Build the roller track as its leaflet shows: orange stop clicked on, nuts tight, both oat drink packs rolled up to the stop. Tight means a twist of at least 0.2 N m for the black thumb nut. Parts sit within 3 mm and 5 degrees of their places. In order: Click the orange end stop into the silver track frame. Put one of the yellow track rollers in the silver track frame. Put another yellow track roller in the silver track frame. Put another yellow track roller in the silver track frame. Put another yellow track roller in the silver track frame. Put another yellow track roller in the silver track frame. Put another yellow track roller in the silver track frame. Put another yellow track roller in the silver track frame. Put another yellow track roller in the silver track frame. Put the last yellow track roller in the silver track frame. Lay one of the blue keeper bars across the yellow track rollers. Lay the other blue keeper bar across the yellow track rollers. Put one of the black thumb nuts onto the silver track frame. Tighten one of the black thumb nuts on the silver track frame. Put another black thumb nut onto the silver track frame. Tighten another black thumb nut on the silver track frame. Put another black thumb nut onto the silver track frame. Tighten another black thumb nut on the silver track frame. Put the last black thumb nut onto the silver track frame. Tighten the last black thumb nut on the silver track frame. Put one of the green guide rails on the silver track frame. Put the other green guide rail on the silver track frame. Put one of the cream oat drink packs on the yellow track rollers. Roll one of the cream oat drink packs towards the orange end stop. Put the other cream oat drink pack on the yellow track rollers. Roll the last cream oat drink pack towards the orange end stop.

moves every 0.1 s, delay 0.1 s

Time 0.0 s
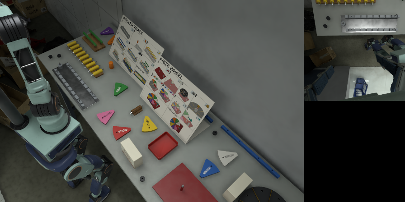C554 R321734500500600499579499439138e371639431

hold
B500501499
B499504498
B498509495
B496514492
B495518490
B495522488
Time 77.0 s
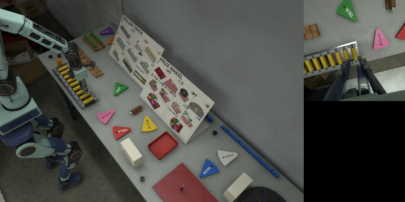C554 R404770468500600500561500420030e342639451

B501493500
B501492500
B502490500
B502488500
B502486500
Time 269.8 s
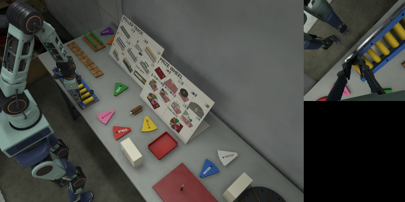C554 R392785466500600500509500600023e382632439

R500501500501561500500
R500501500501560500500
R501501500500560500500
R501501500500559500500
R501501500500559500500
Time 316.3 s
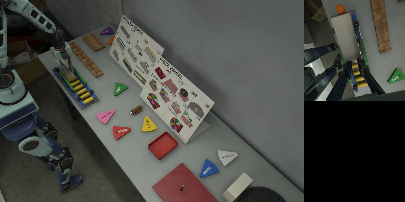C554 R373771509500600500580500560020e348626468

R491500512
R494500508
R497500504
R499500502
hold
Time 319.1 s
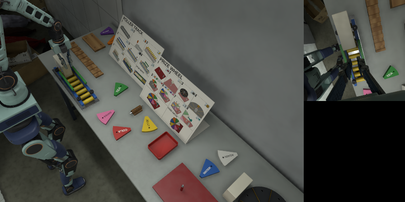C554 R377760506500600500580500560020e347623457

B506479500
B506477500
B507475500
B507473500
B507470500
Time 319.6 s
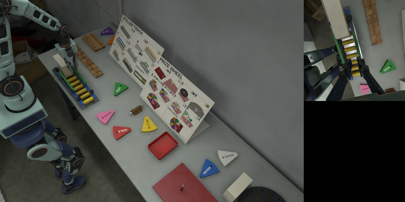C554 R388760498500600500580500560020e358623448

B508468500
B509467500
B509466500
B509464500
B509463499
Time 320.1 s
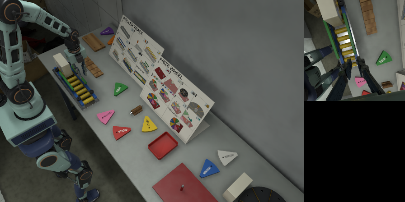C554 R403760487500600500580500560020e373623437

B510462499
B510462500
B510461500
B510460500
B510461500
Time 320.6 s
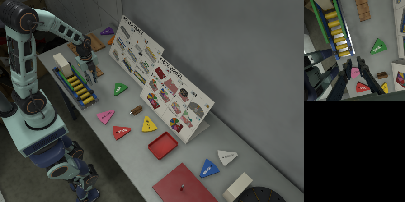C554 R420760473500600500580500560020e390623423

B511460500
B511460500
B510461500
B510460500
B510461500
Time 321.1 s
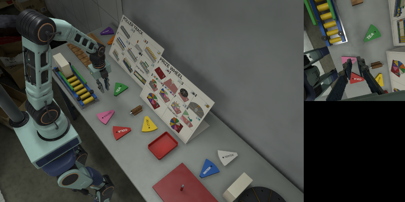C554 R438760459500600500580500560020e408623410

B510462500
B510463500
B509464500
B509466500
B508467500
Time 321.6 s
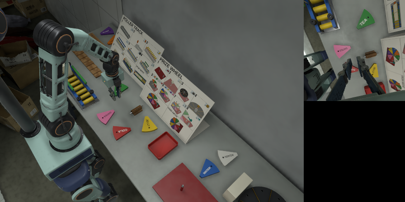C554 R454760447500600500580500560020e424623397

B508468500
B508470499
B508472499
B507473500
B506476500
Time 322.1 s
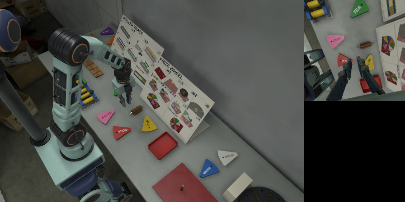C554 R467760436500600500580500560020e437623387

B505478500
B505481500
B505482500
B504485500
B503488500
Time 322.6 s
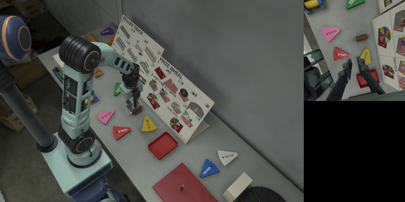C554 R476760430500600500580500560020e446623380

B502491500
B502493500
B501495500
hold
hold
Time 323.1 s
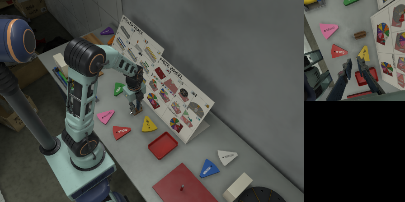C554 R478760427500600500580500560020e448623378

hold
hold
hold
R510501492500504500540
R523502483500508500540
R536502473500513500540
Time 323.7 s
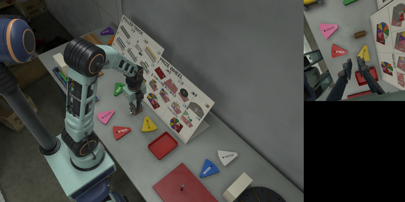C554 R481760425500600500582500557022e450623377

R546502465500517500540
R551503461500519500534
R552504460500519500500
R553504459500519500500
R552503460499519500500
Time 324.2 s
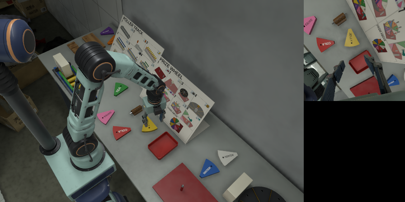C554 R507762405499600501596501528072e460625373

R552503460499519499500
R552503461500519499500
R554503459500520499500
R553503460499519499500
R554504460499519499500
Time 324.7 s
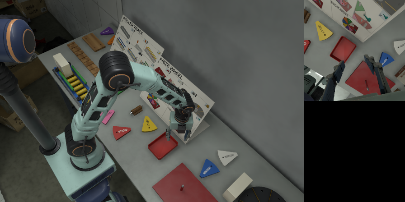C554 R535764383499600501600501492072e476632369

R554504460500519499500
R554503459500520499500
R554503459500520499500
R554503460500519499500
R554503459499519499500
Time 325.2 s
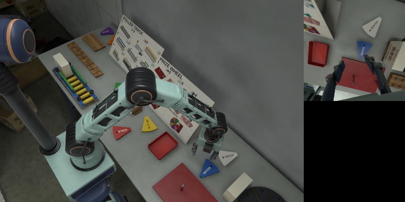C554 R564766361499600501590501457072e494646363

R554503460499520499500
R552504461500519499500
R550504462500518499500
R545504465500516499500
R532506477500511498500
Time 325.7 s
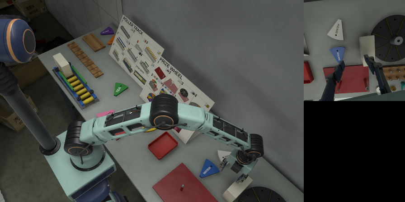C554 R591768339498600501570502428072e511672353

R519507487499507498500
R509504495
hold
hold
hold
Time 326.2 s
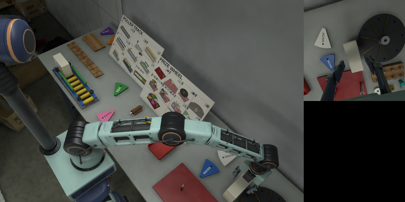C554 R598770334500600500563500422072e514679351

R501509502
R502517503
R502522502
R501520501
R500520500
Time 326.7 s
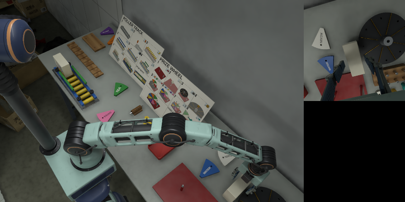C554 R599777335500600500563500422072e516683351

R501518500
R500511500
hold
hold
hold
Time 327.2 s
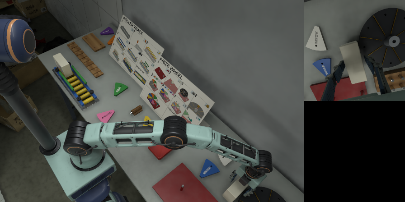C554 R599783335500600500563500422072e516685351

R501500500500500500471
hold
R500500500
hold
hold
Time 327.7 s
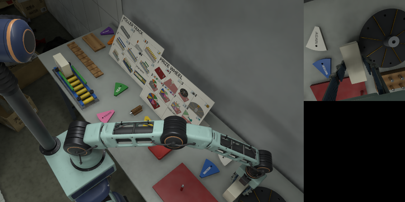C554 R599783335500600500563500422052e516686351

hold
hold
hold
R499486501
R495472503500499500500
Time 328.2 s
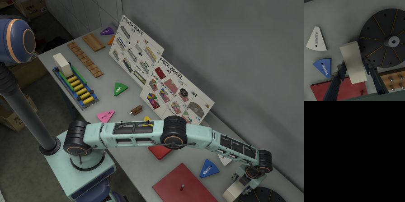C554 R599783335500600500563500422051e516685351

R484460511500496499500
R471458520500493500500e478444519
R462459528500492500500
R457464530500491501500
R454472532500490501500
